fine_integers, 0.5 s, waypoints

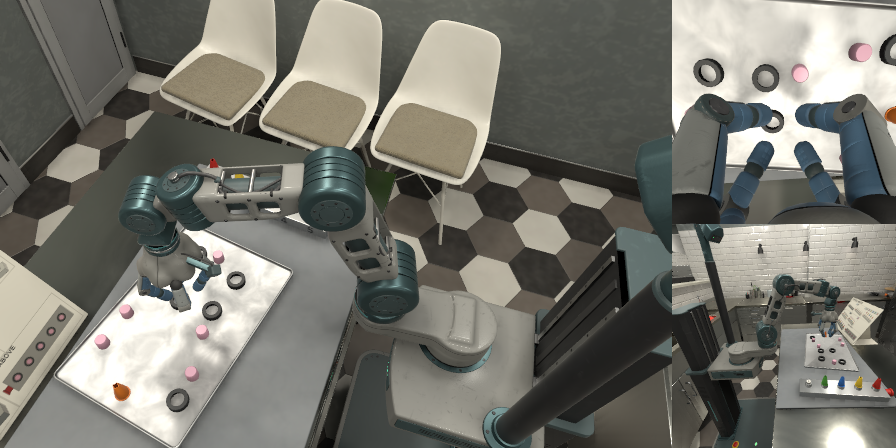R 606 108 138, -1 -1 -100, 79 62 -1, 38, tips 0 -29 157, 28 0 157, 0 29 157, -28 0 157. Base. Camera 228 496 993, 13 -59 -79, -96 -28 5
60585,10834,13824,-13742,-28217,136,3838,0,-2878,15726,2842,0,15722,0,2860,15705,-2824,0,15731,0,0,0

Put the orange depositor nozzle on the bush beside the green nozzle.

65611,27304,12168,-13739,-28258,23,3904,0,-2872,15732,2856,0,15718,0,2870,15700,-2921,0,15725,12,1,-4
